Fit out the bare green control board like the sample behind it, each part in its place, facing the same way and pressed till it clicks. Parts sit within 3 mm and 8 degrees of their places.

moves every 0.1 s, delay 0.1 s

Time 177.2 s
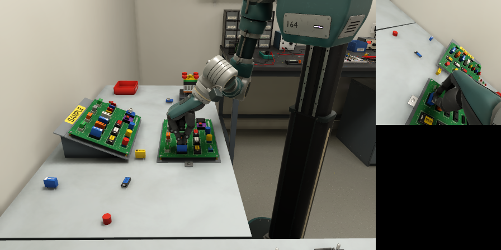C526 R495603434499600500400499501000t513539624i518549625m507545566r490541558l478540553e546585507

R489484480500497500500t501485501i498519500m499500506
R482489467500496500500t500492500i498509499m500499504r500500502l501499504
R477495457500495500500t501498500i499502499m500500502r500500502l500500502
R473498452500494501500m500500501r500500502
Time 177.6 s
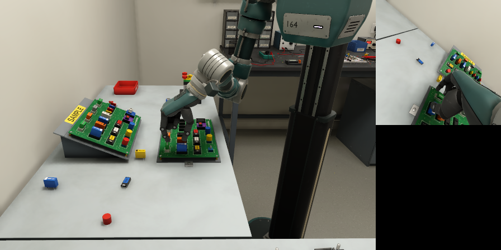C526 R490597426500600500400500498019t514523624i516570626m506544573r490540563l479539558e540585498

R473499450500493501500i499500500r500500502e469487465
R473500450499493500500i499500500e456480471
R472499450499494500500e449473474
R471499451499494500500e456471472
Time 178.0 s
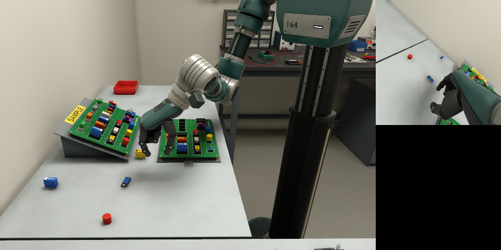C526 R478597406500600501401500489019t515523624i515571626m506544574r490540566l479539560e527579483

R471500451499494501500e470473466
R473504451499494501500t500501500e483475461
R474508451499494500500
R475516455499494500500
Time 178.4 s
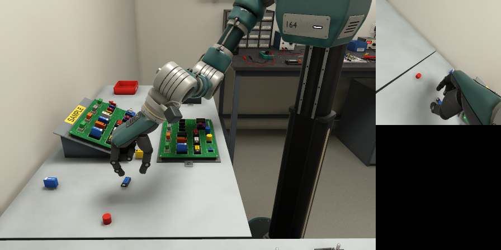C526 R466598386499600501402499481019t515524624i515571626m506544574r490540566l479539560e514568469

R478521461499495501500
R486522474499497501500
R493517486499498501500
R498510495
